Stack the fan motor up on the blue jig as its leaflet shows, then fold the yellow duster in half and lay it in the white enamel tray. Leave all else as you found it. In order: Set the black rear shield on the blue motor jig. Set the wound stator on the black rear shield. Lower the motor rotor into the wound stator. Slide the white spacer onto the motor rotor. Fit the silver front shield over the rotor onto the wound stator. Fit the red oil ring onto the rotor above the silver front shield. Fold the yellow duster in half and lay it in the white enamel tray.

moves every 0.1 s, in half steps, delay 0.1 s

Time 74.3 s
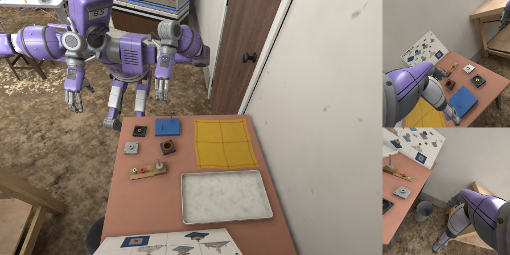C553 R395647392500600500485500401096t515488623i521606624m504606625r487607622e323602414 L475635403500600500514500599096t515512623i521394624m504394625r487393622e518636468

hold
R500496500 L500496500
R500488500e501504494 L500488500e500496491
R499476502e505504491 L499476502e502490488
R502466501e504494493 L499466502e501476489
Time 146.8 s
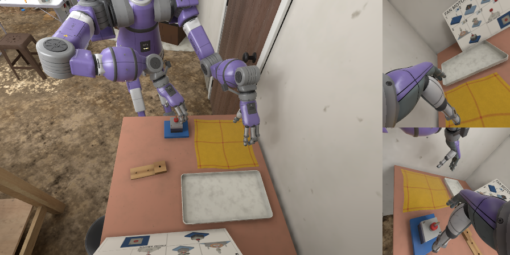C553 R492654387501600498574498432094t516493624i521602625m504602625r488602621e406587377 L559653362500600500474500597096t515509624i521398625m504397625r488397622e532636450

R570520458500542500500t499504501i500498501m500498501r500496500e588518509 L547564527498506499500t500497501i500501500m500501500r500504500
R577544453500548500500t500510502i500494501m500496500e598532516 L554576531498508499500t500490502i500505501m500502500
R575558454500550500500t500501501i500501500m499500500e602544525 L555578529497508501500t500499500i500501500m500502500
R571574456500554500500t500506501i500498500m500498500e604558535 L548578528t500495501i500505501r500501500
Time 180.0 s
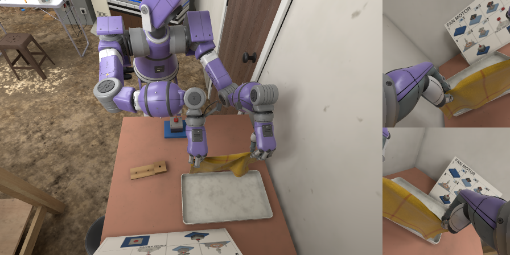C553 R514649332501600493507493401002t514536623i518549625m504556623r488547622e437615369 L565647336501600493484507598001t517469624i523454624m505452625r487453622e555653417

R503522558506500501500e502514501 L501520553506500501500
R502534539e502520501 L502536530
R500544518e497522501 L502544510
R499546493 L501548485502500501500
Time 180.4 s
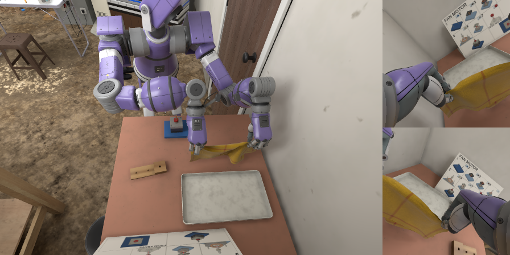C553 R514654342500600496507496400002t514536623i518549625m504556623r488547622e436619369 L565652345501600496484504599001t517469624i523454624m505452625r487453622e556659422

R502546476 L502548467
R503540456497500501500 L503544452497500501500
R503536443494500499500 L505540439492500498500
R505526435489500499500 L505532430490500497500
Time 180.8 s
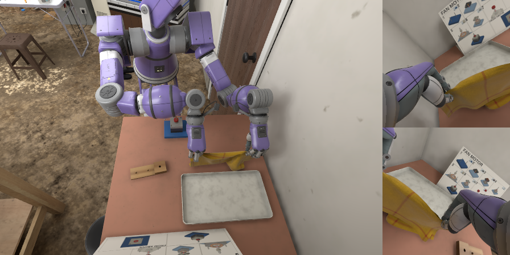C553 R514663336500600495507495400002t514536623i518549625m504556623r488547622e437623369 L566661338500600495484505599001t517469624i523454624m505452625r487453622e553660421

R505520430489500499500 L505524426489500499500
R506512429488500498500 L505516423488500498500
R504506429485500499500e512496502 L505508426484500496500
R503498434485500499500e512490502 L503500431484500496500
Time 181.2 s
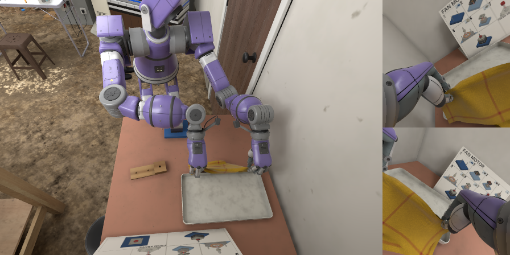C553 R515667322501599488507488401002t514536623i518549625m504556623r488547622e439624370 L567666323502599488484512598001t517469624i523454624m505452625r487453622e550656415

R505492439485500499500 L504496437483500498500
R505490448485500499500 L504492446485500499500
R502492458488500498500 L503492456488500498500
R502496476 L501494473
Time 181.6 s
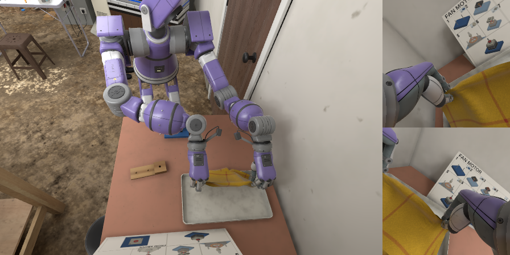C553 R516666310501597478507478403002t514536623i518549625m504556623r488547622e442623371 L568666310503598478485522596001t517469624i523454624m505452625r487453622e548651410

R500498491
R501500498
hold
hold
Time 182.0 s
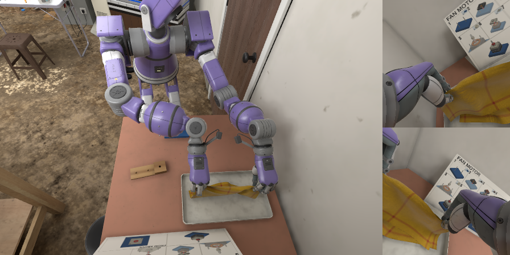C553 R517665307502597476507476403002t514536623i518549625m504556623r488547622e443623371 L568665308504597476485524596001t517469624i523454624m505452625r487453622e547651410

hold
hold
hold
hold
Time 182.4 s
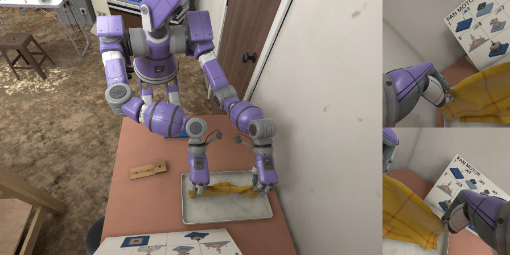C553 R517665307502597476507476403002t514536623i518549625m504556623r488547622e443623371 L568665308504597476485524596001t517469624i523454624m505452625r487453622e547651410

hold
hold
R498498508 L500500509
R496498516 L497500519
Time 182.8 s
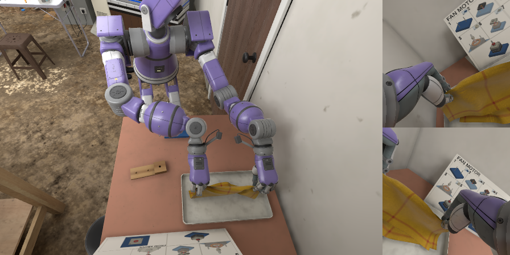C553 R516665308502597476507476403002t514536623i518549625m504556623r488547622e442623371 L568665309504597476485524596001t517469624i523454624m505452625r487453622e547651410

R494498524 L494500528
R493498526502500501500 L491500534502500501500
R493496526 L493500535
R493496526 L494500533
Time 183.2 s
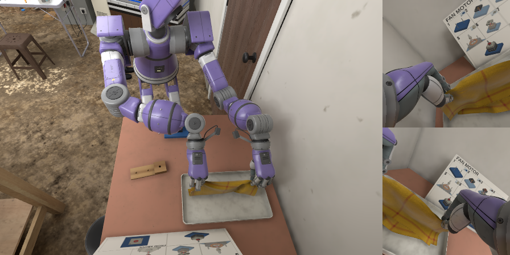C553 R515665313502597477507476403002t514536623i518549625m504556623r488547622e439623370 L566665315504597477485523596001t517469624i523454624m505452625r487453622e548656414

R497498523502500501500 L497500528502500501500
R497498519 L495500522
R497500510
R498500504
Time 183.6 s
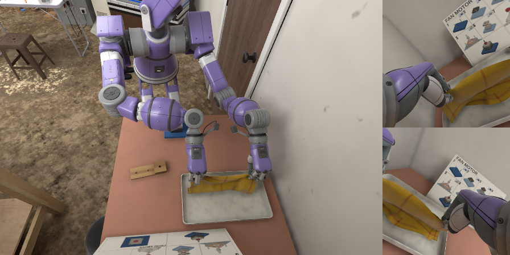C553 R514664317502597477507477403002t514536623i518549625m504556623r488547622e437623369 L566665320503597477485523596001t517469624i523454624m505452625r487453622e549659417

L500500500
hold
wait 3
R499502506 L500500509
R500502513503500499500 L500502518503500499500
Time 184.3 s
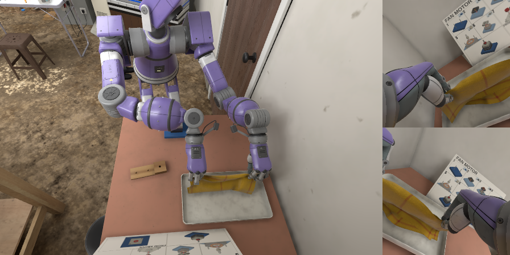C553 R514664317501597477507477403002t514536623i518549625m504556623r488547622e437623369 L566665320503597478485523596001t517469624i523454624m505452625r487453622e549660418

R499502520e496498498 L498504524
R499502522e492494498 L498504526
R499502520502500501500 L498504524502500501500
R499502515 L500502518
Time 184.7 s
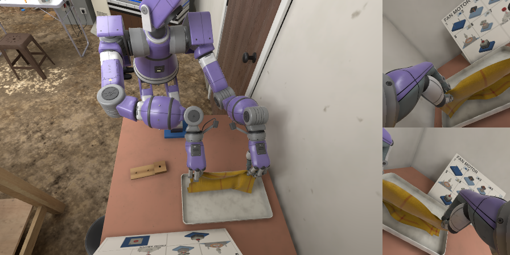C553 R514665321502598479507478403002t514536623i518549625m504556623r488547622e436623369 L565666325504598479485522596001t517469624i523454624m505452625r487453622e550663421

L500502509502500501500
hold
hold
hold
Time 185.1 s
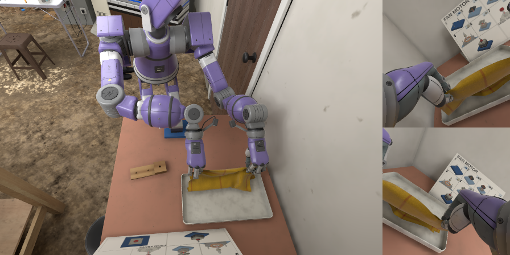C553 R514665322501598479507479402002t514536623i518549625m504556623r488547622e436623369 L565666326503598480484521597001t517469624i523454624m505452625r487453622e550663422

hold
hold
hold
hold
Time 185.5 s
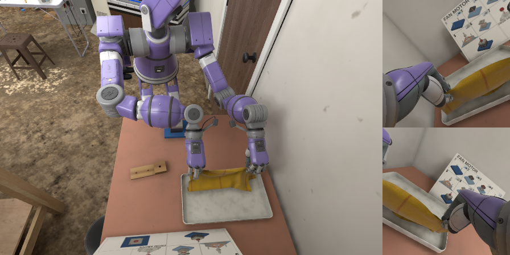C553 R514665322501598479507479402002t514536623i518549625m504556623r488547622e436623369 L565666326503598480485521597001t517469624i523454624m505452625r487453622e550663422

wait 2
R502500488 L501500489
R502500474 L502500474
R503504461498500499500 L505502462498500499500
R503508456496500500500 L503508456496500498500
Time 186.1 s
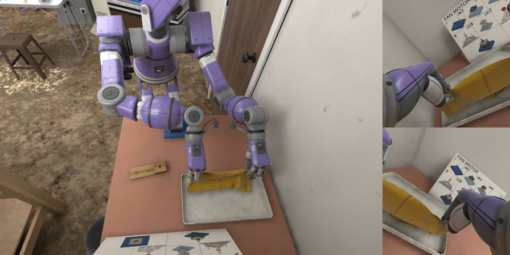C553 R514665318502598479507479403002t514536623i518549625m504556623r488547622e438623369 L566666322503598479485521597001t517469624i523454624m505452625r487453622e549660419

R502516454494500499500 L504516454492500498500
R502522454491500500500 L504524454489500499500
R503532456488500498500 L503532456488500498500
R503540456485500499500 L502536458486500497500
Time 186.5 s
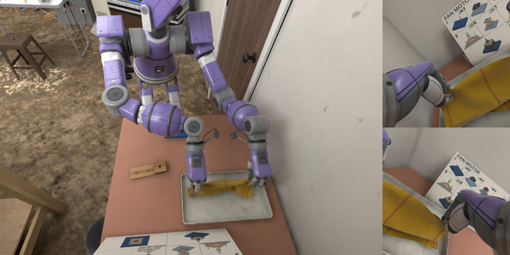C553 R515670308502596473507473404002t514536623i518549625m504556623r488547622e441626371 L566671312504596473485527595001t517469624i523454624m505452626r487453622e547658415

R503542456485500499500 L503538461486500497500
R504542459485500499500 L502538462485500499500
R503538461485500499500 L503536465485500499500
R501536464485500499500 L503532470486498497500
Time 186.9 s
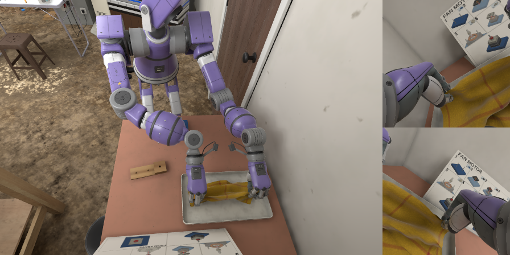C553 R516678299503593464507464407002t514536623i518549625m504556623r488547622e445631373 L567678304505593464485537592001t517469624i523454624m505452626r487453622e544659414

R501528469488500498500 L502526471488500498500
R502524476491500500500 L502520476492500498500
R501514480 L502512483
R502510488 L501508489
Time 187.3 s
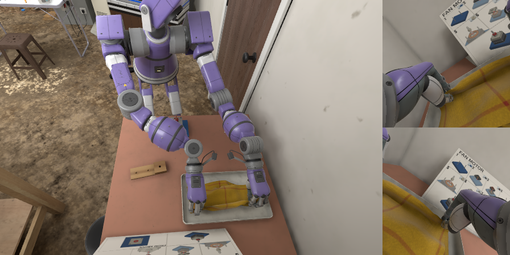C553 R516683293503591458507458410002t514536623i518549625m504556623r488547622e450634376 L567682299507591459486542590001t517469624i523454624m505452626r487453622e543657412

hold
hold
hold
hold
R499500497498500499500r500501500 L500500496497500501500t500484495i497509496m500506497r500499500
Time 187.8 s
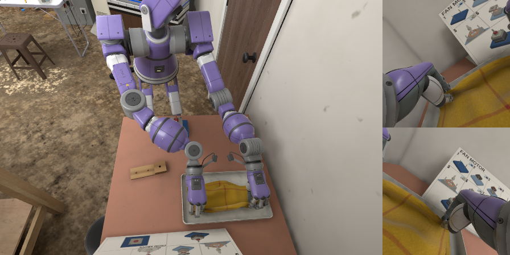C553 R516683292503591458507458410002t514536623i518549625m504556623r488547622e451634376 L568683298507591458486542590001t517469624i523454624m505452626r487453622e543656411

R501498494496500498500t503509497i502495498m500503501r499506501 L500500491496500500500t499489497i498502499m499500499r500494501
R500498491496500500500t502498500i502509501m500509502r500511500 L500498487496500500500t499499499i499489501m499487500r500489501
R500496491496500500500t501489501i502517501m500512502r499520500 L501498485496500500500t498506500i500480501m500482500r499481500
R499494493496500500500t501487501i501520501m500510501r500516500 L501496485496500500500t499509500i499479500m501484499r500485500
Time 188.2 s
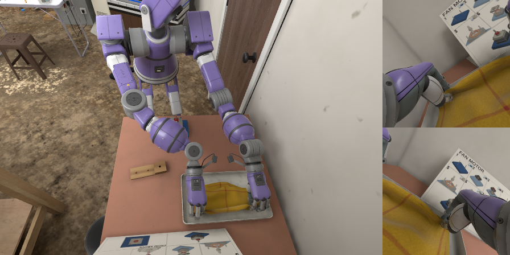C553 R516682291503589455507455411011t515534623i520556626m504564625r487558622e452634377 L568683296507589456486545588009t516468623i522445625m504442625r487443622e542655410

R502490492496500500500i501514499r500512500 L501494485494500499500t499508501m500488500r501492499
R502486492494500499500t500496500i500506499 L501490485i499494500m500494500r501494500
R501484494 L500486487496500498500i500499500
R500478496497500501500e497484494 L501476489
